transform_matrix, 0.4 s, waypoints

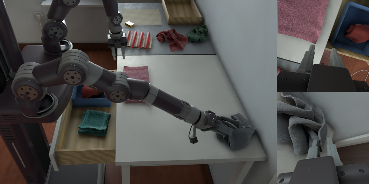R 785 -210 196, 88 -14 -45, 33 -50 80, 21. L 341 276 240, 7 1 -100, -99 -11 -7, 39. Base. Camera 377 -855 1015, 5 74 -67, 100 -4 2
right matrix: 0.339 0.334 0.879 0.785 0.857 -0.496 -0.142 -0.210 0.389 0.802 -0.454 0.196; gripper: 0.021
left matrix: 0.110 -0.992 0.066 0.341 -0.994 -0.110 0.007 0.276 0.000 -0.066 -0.998 0.240; gripper: 0.039
base: 0.000 0.000 0.000

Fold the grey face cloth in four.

right matrix: 0.337 0.332 0.881 0.811 0.857 -0.496 -0.141 -0.211 0.390 0.803 -0.451 0.186
left matrix: 0.110 -0.992 0.066 0.341 -0.994 -0.110 0.006 0.276 0.001 -0.066 -0.998 0.240
